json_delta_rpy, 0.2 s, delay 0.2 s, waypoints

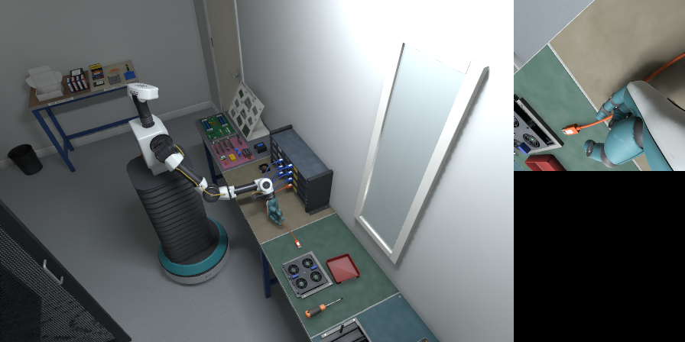R 424 -668 73, 13 -97 -21, -20 18 -96, 19, tips 15 23 124, 15 71 125, 7 43 74, -10 40 66, -22 39 59. Base. Camera -156 -1609 1564, 31 64 -70, 87 -49 -6

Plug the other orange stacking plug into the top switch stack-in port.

{"arm": {"position": {"x": 4.7, "y": -11.9, "z": 2.0}, "rotation": {"roll": 8.6, "pitch": -30.9, "yaw": -21.2}, "grip": 0.21, "thumb": {"thumb_x": 0.0, "thumb_y": -0.7, "thumb_z": 0.0}, "index": {"index_x": 0.0, "index_y": 1.0, "index_z": 0.0}, "middle": {"middle_x": -0.1, "middle_y": 0.2, "middle_z": -0.1}, "ring": {"ring_x": 0.0, "ring_y": -0.1, "ring_z": 0.0}, "little": {"little_x": 0.0, "little_y": 0.2, "little_z": 0.0}}, "base": {"forward": 0.0, "left": 0.3, "turn_left": 0.0}}
